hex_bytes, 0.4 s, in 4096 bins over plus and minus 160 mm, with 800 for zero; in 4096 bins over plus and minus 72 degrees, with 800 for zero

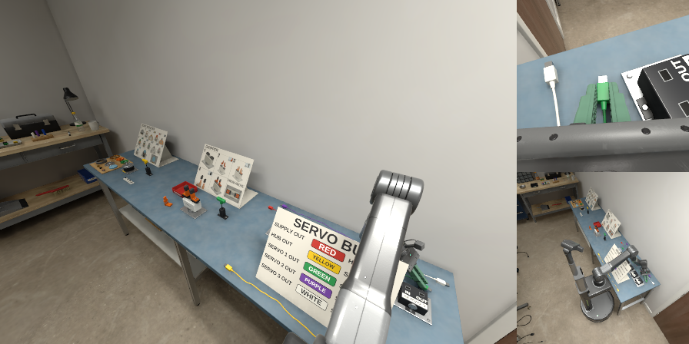R 621 729 426, 50 61 -62, -78 0 -63, 15. Base. Camera 755, 0 50 87, 100 0 0

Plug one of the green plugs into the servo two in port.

9058E63FC77F75D651FFF800800800
